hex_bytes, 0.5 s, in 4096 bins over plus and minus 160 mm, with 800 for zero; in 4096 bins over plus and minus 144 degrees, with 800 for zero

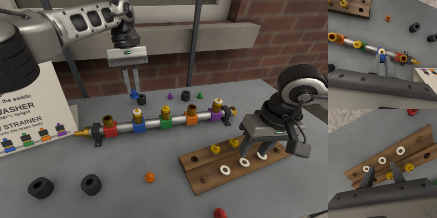R 244 344 225, 0 100 0, -100 0 -5, 45. L -97 248 387, 10 93 -36, -96 0 -28, 15. Base. Camera 1246, 0 65 76, 100 0 0

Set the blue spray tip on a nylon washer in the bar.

8047F088180080080098283A7FB8C5800800800E91800800800
